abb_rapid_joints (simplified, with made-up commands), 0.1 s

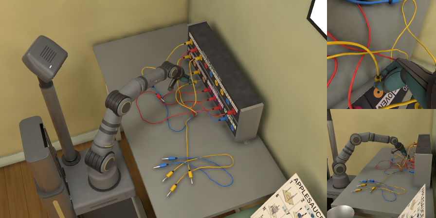R joints -36 30 -8 75 2 33 -84, 597 270 61, 73 -32 -60, 4 90 -43, 3, tips 13 29 105, 13 50 106, 5 38 52. Torso joints 390. Base. Camera 3 -1035 1580, 20 61 -77, 94 -34 -2
MoveAbsJ [-36.2,29.9,-8.4,74.6,1.5,33.2,-84.1], v10, fine, tool0;
g_MoveTo 2.8;
Set_thumb [12.5,28.6,104.5];
Set_index [13.1,49.9,105.5];
Set_middle [5.4,38.2,52.4];
Set_torso [389.9];
Set_base [0.0,0.0,0.0];

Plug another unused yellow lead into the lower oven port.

MoveAbsJ [-36.8,31.0,-9.4,73.7,0.5,32.1,-82.7], v50, fine, tool0;
g_MoveTo 0.0;
Set_thumb [13.7,42.4,100.0];
Set_index [15.4,36.1,100.6];
Set_middle [5.4,38.2,52.2];
Set_base [0.0,0.1,0.0];
